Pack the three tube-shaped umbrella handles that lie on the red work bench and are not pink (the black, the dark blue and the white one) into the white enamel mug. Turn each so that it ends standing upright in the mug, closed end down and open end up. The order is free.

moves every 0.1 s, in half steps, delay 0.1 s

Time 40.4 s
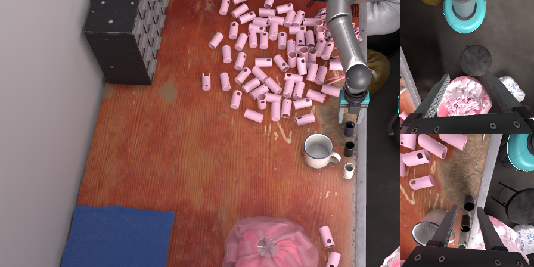C560 R559906479500600499600500494044e552838548 L658871469500600501599500488080e724819470

hold
hold
R502508501
R502518501
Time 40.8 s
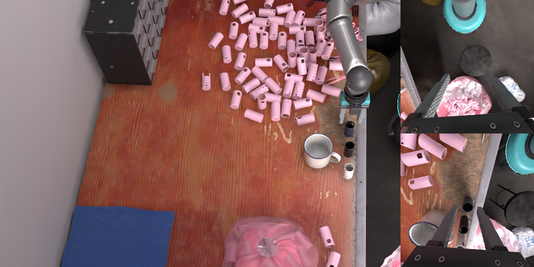C560 R559907479500600500600500495044e552839546 L658871469500600501599500488080e724819470

R502528501
R503532500
R502526501
R500518500
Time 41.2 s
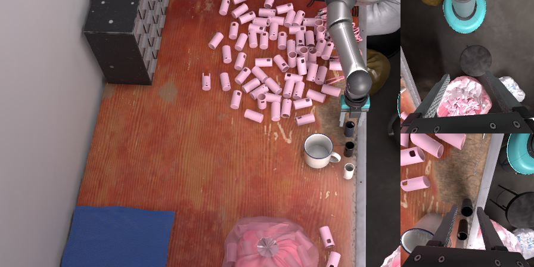C560 R560913480500600500600500495044e552840546 L658871469500600501599500488080e724819470

R500508500
hold
R500500500
R500500500500500500483
hold
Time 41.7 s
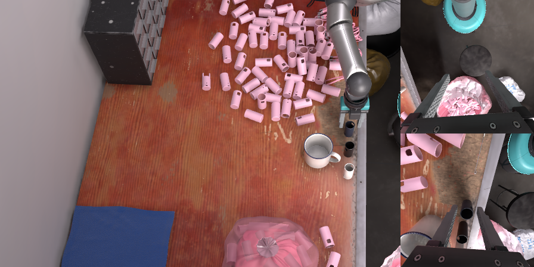C560 R560914480500600500600500495044e552841546 L658871469500600501599500488080e724819470

hold
hold
R500500500500500500497
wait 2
R500486500
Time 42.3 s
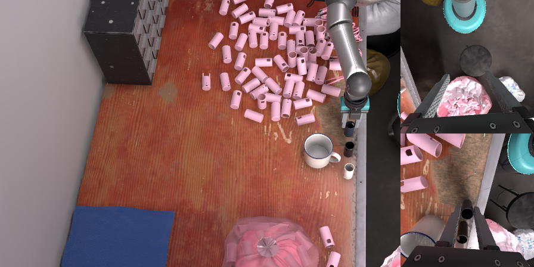C560 R560914480500600500600500495029e552841546 L658871469500600501599500488080e724819470

R500468500
R500440500
R498420499500498500500
R494418492500492500500
